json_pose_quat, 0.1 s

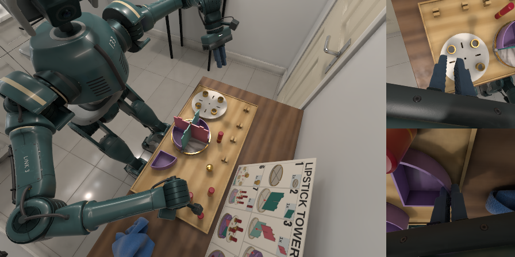R 470 -262 38, -26 -9 -96, 32 -95 0, 4. L 436 282 211, 42 -21 -88, -45 -89 0, 14. Base. Camera 598 -297 701, -23 45 -86, 89 45 0
{"right": {"position": [0.470, -0.262, 0.038], "rotation": [0.023, 0.977, 0.162, -0.137], "gripper": 0.004}, "left": {"position": [0.436, 0.282, 0.211], "rotation": [0.057, 0.944, -0.223, 0.236], "gripper": 0.014}, "base": [0.000, 0.000, 0.000]}

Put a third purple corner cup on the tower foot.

{"right": {"gripper": 0.000}}
